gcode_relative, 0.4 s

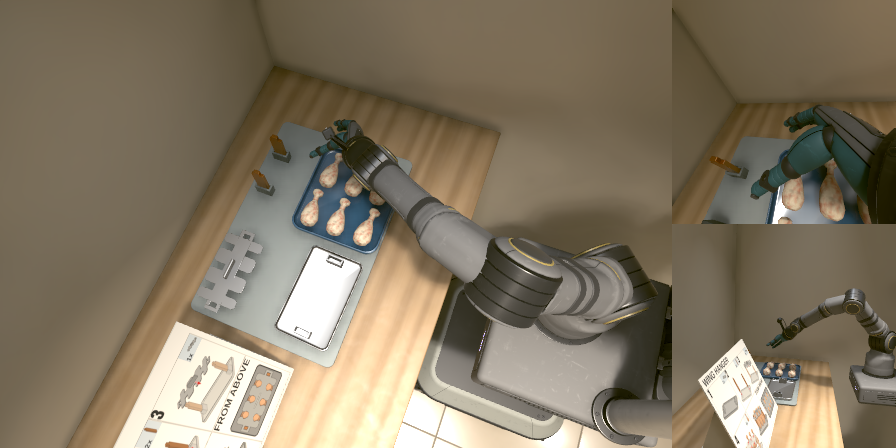R 593 -148 133, 79 5 -61, -15 -95 -27, 81, tips 13 -10 103, 18 89 104, 3 90 105. Base. Camera 329 283 964, 20 -30 -93, -93 -37 -8

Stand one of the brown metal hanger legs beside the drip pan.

G91 G1 X17.5 Y13.9 Z27.6 A-10.2 B-1.6 C4.4 S80.6
